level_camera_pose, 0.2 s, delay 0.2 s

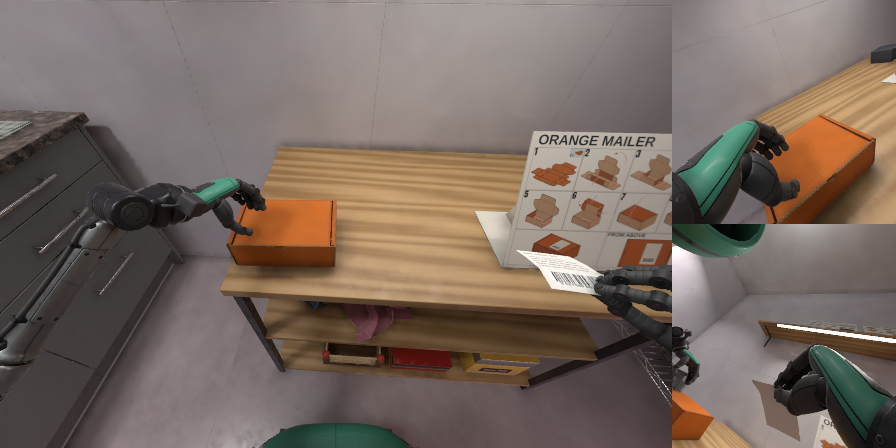R 332 278 150, -66 24 71, -17 -97 18, 0, tips 15 39 124, 21 50 125, 4 50 125, -13 48 122, -27 49 109. L -171 374 369, 39 91 15, -25 26 -93, 45, tips 15 -16 124, 21 -76 125, 4 -77 125, -13 -77 122, -27 -79 109. Base. Head 0 39. Camera 1286, 0 73 68, 100 0 0
R583570288434524571483403518000t500500500i500500500m500500500r500500500l500500500 L457593342539591515475526407045t500500500i500500500m500500500r500500500l500500500 B500500500 E500500

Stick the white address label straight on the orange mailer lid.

Rt501512496i499491496m500497499r500499499 L458594342538591515475526407045 B506552487
